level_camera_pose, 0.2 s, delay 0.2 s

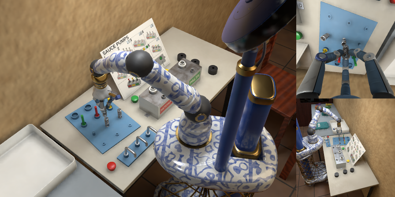R -227 1198 1096, -1 100 -1, -87 -1 -49, 16, tips 0 -15 147, 14 8 147, -15 8 146. Base. Camera 2153, -1 72 69, 100 1 0
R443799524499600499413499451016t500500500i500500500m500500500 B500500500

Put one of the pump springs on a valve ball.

R463792540500600499411500454001t500506498i492495496m507497497
